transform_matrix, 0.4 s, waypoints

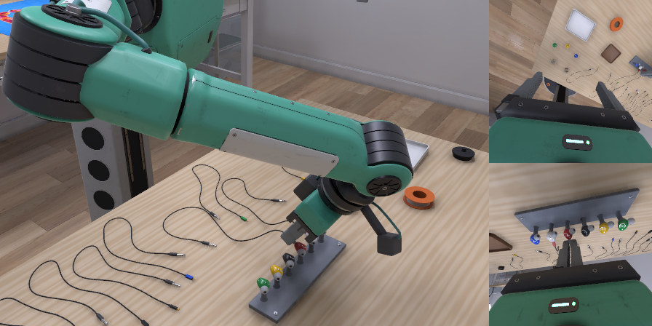R 469 -431 55, -51 19 -84, -34 -94 0, 4. L 502 -12 336, 0 0 -100, 0 -100 0, 110. Camera 572 -994 525, -26 81 -52, 95 31 0
right matrix: 0.790 -0.343 -0.509 0.469 -0.286 -0.939 0.190 -0.431 -0.543 -0.004 -0.840 0.055; gripper: 0.004
left matrix: 1.000 0.000 -0.002 0.502 0.000 -1.000 0.002 -0.012 -0.002 -0.002 -1.000 0.336; gripper: 0.110

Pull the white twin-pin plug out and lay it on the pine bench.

right matrix: 0.837 -0.343 -0.426 0.453 -0.303 -0.939 0.159 -0.430 -0.455 -0.004 -0.891 0.057; gripper: 0.000
left matrix: 1.000 0.000 -0.001 0.501 0.000 -1.000 0.001 -0.012 -0.001 -0.001 -1.000 0.337
